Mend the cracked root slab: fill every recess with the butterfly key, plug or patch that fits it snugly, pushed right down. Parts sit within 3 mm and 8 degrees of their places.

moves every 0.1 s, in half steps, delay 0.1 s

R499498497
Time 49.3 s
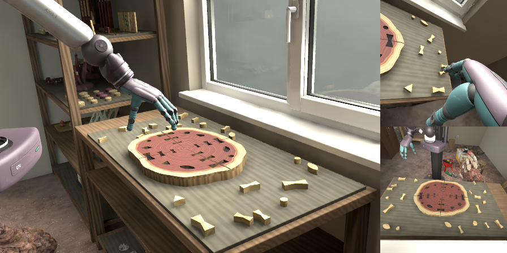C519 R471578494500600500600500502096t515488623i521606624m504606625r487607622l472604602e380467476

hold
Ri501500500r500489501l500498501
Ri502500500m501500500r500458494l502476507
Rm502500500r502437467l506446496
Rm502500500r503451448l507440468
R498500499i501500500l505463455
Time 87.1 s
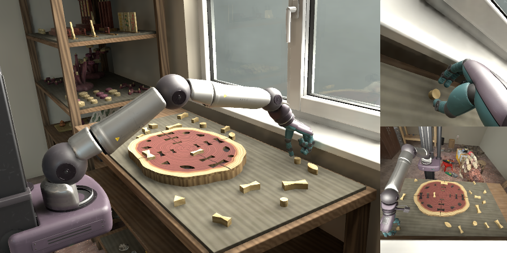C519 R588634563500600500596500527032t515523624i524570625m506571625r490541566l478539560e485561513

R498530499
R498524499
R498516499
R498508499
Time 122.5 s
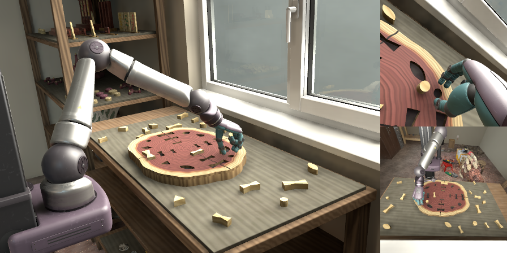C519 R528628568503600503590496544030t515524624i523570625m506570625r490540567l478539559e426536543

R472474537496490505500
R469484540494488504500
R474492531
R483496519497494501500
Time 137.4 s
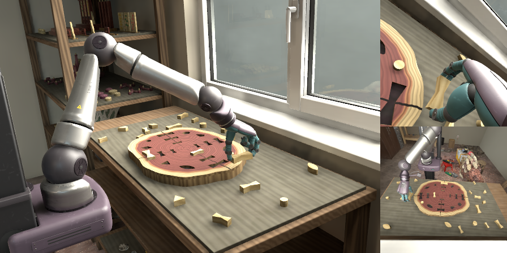C519 R534623543500600500590500543066t515504624i524586625m506586625r490542556l478542551e433530534

R424512545500478500500
R443518535500484500500
R460522522502488501500
R476522513
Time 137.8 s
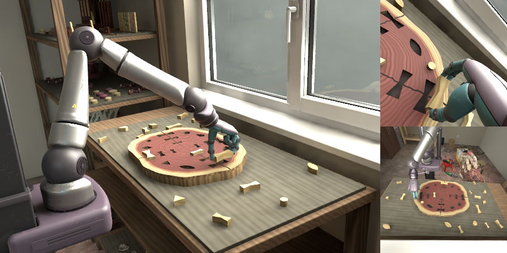C519 R520625551500600499584501555066t515504624i524586625m506586625r490542556l478542551e425526530

R488516504
R496510501
R499506497
hold
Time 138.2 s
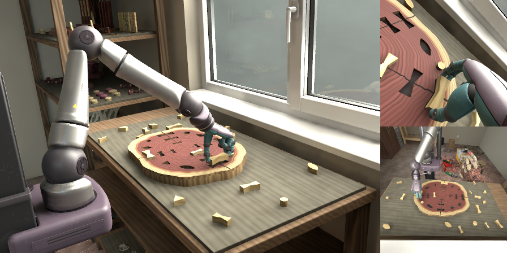C519 R517628553499600500582501557066t515504624i524586625m506586625r490542556l478542551e425525529

hold
hold
R501500496
R501502496501498498500
R501504496
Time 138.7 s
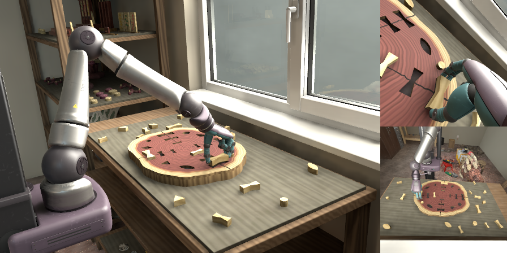C519 R518629553499600500582501557066t515504624i524586625m506586625r490542556l478542551e426525529

R501506498
R501508498
R499510497
R499516497
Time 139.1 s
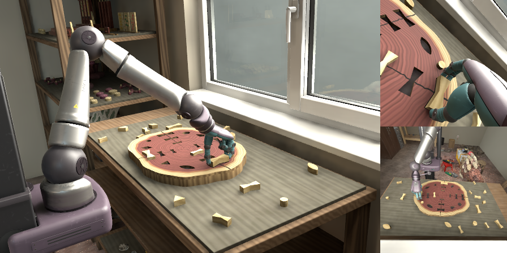C519 R518630553500600500582500558066t515504624i524586625m506586625r490542556l478542551e427526529

R499518497
R499518497
hold
hold
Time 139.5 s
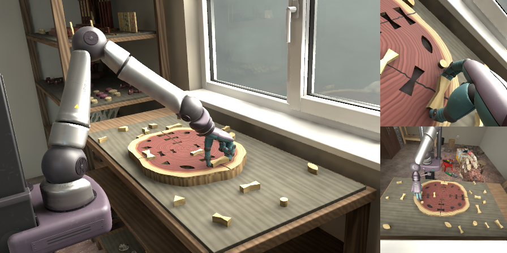C519 R518632553500600500582500558066t515504624i524585625m506586625r490542556l478542551e428526530

hold
R499504497t501518500i499491500m499492500r500501500
R499500497t500506500i500497500m500497500
R499498497t500499500i500501500m500501500r500499500
R499496497t500497500i500503500m500503500r500499500
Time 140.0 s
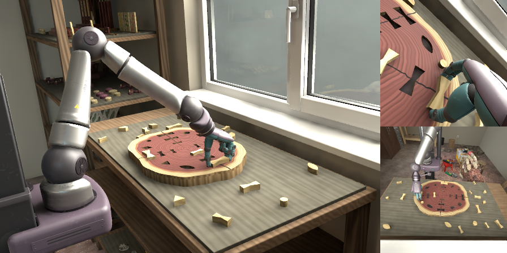C519 R518632553500600500582500558068t515503624i524586625m506587625r490543556l478542551e428526530

R499484497t500495500i500505500m500505500
R498472495t500495500i500508500m500507500r500500503l500498504
R488468485498500499500t500499500i500505500m500505500r500499504l500499503
R476474472495500496500m500502500r500499507l501498506
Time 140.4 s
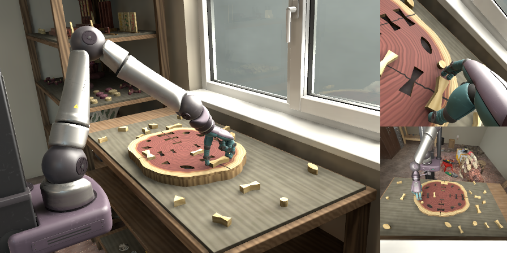C519 R518629553500600500582500558080t515498624i524594625m506593625r490542558l478540553e427526529

R461484461493500495500t500502500l501500503
R455494452492500493500r500500504l500500503
R460502456493500495500r500500502l500500502
R472506467495500496500r500500502
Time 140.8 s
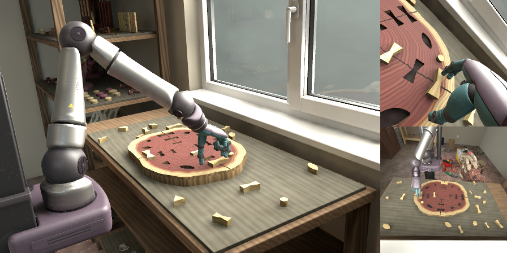C519 R512627546503600496582500558079t515500624i524594625m506594625r490541564l478540557e421522524

R483508481496500499500
R491510490l501500501
R496512494
R499516497
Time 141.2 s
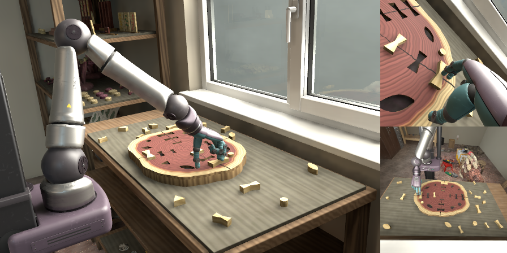C519 R509628543504600494582500558079t515500624i524594625m506594625r490541566l479540559e420520521

R497526497
R497536497i500499500
R498536495e524506504
Ri500499501e520506509
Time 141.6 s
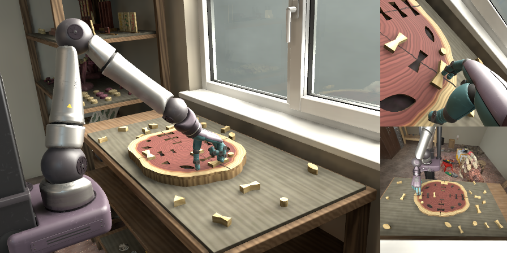C519 R509630543506600496582497558079t515500624i524594625m506594625r490541566l479540559e421520520

hold
hold
Ri500498501
hold
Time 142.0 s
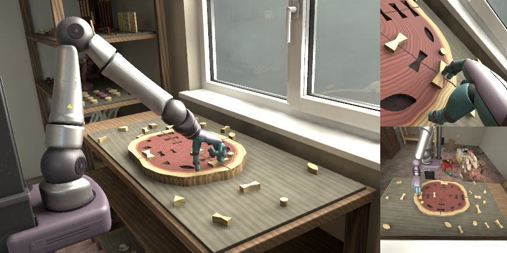C519 R509630543507600498582495558080t515500624i524595625m506594625r490541566l479540559e423519517

R499518497t500513500i500486500m500488500
R499498497i500487500
R505484498t500512500i500486501m500488500
R512478496494502506500t500504500i500485501m500495500
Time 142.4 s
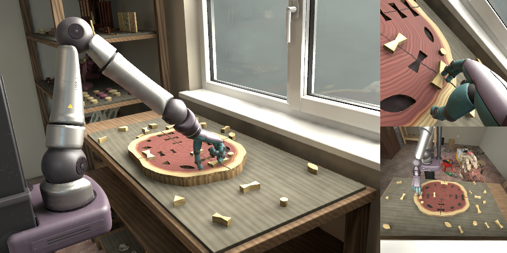C519 R509629544506600497582497558061t515511624i524590625m506583625r490541566l479540559e422519517

R533476497497504503500t500503500i500494500m500495500
R556482499499508502500t500503500i500495500m500496500
R584488498501512503500t500503500
R611494497501516503500t499500500i500499500m500499500
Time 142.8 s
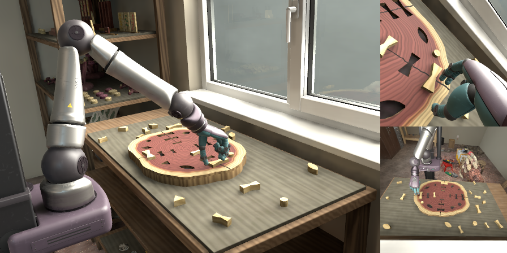C519 R515626543504600495583500555047t515515624i524578626m506577625r490541566l479540559e421521522

R630496497504518501500t500506499i500497499m500496499r500500499
R640500499504520501500t500502500i500499500m500499500r500499500
R642500500504520501500t501507499i500496499m500496499r500500499
R642500500504520501500t500499500i500501500m500501500r500500501
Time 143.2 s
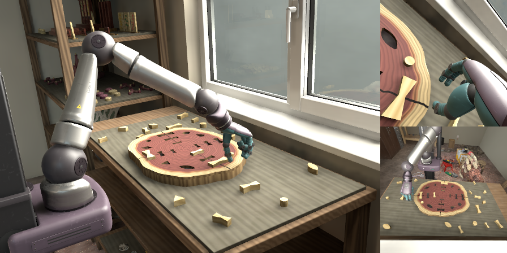C519 R536626544502600496588500547041t515519624i524575625m506574625r490540566l479540559e433530534

R643498498504520499500i500501500
R643498498504520499500
R643498498504520499500e605588508
R643498498504520499500e608592494
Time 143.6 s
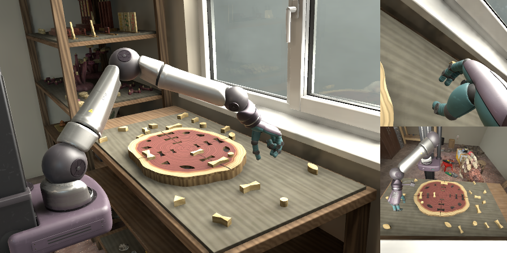C519 R560626544501600497593500537042t515518624i524576625m506575625r490540566l479540559e449544541

R639500498503520499500e608596483
R634504499503518499500
R617510499503516499500
R598518499504514499500
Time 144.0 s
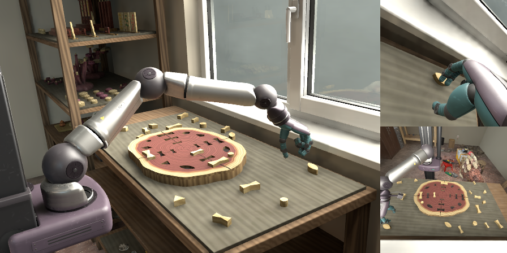C519 R582626545500600498597501526042t515518624i524576625m506575625r490540566l479540559e467559540

R573522498503510499500
R549526500503506499500
R527526501
R513522500
